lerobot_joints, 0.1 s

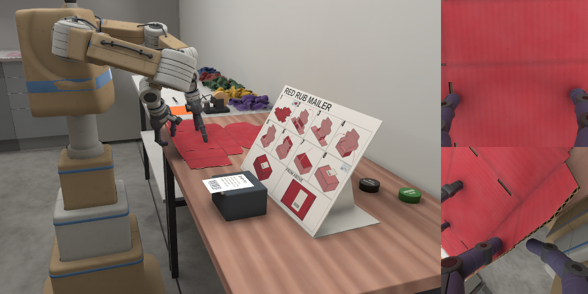R joints 78 37 -105 135 -48 -40 -51, 292 -98 55, 29 46 -84, -69 -52 -51, 28, tips 0 -23 146, 0 22 147. L joints 87 -8 -111 65 -66 -6 -107, 444 38 15, 20 -1 -98, -2 -100 1, 126, tips 0 76 146, 0 -75 146. Torso joints 547. Base. Camera 95 -1381 502, 27 90 -35, 96 -29 0
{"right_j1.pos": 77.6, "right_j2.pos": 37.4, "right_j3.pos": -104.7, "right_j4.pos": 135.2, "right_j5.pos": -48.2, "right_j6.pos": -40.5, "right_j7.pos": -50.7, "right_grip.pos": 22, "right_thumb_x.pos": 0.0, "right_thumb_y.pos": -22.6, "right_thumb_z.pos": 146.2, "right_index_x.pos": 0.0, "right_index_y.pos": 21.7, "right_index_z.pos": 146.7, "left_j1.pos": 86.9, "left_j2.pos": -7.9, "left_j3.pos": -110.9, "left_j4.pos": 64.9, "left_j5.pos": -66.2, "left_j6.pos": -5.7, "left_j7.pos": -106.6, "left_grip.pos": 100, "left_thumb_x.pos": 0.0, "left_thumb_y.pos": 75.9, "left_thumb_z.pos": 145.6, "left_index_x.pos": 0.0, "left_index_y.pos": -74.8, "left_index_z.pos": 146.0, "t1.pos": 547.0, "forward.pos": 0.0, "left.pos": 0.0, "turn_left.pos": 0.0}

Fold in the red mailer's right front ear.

{"right_j1.pos": 69.2, "right_j2.pos": 50.3, "right_j3.pos": -102.4, "right_j4.pos": 136.7, "right_j5.pos": -33.5, "right_j6.pos": -38.5, "right_j7.pos": -79.3, "right_grip.pos": 22, "right_thumb_x.pos": 0.0, "right_thumb_y.pos": -22.8, "right_thumb_z.pos": 145.6, "right_index_x.pos": 0.0, "right_index_y.pos": 21.9, "right_index_z.pos": 146.7, "left_j1.pos": 85.5, "left_j2.pos": -8.8, "left_j3.pos": -112.1, "left_j4.pos": 62.9, "left_j5.pos": -65.4, "left_j6.pos": -5.6, "left_j7.pos": -107.6, "left_grip.pos": 94, "left_thumb_x.pos": 0.0, "left_thumb_y.pos": 70.3, "left_thumb_z.pos": 147.7, "left_index_x.pos": 0.0, "left_index_y.pos": -67.4, "left_index_z.pos": 149.1, "t1.pos": 546.4, "forward.pos": -0.1, "left.pos": 0.1, "turn_left.pos": 0.0}
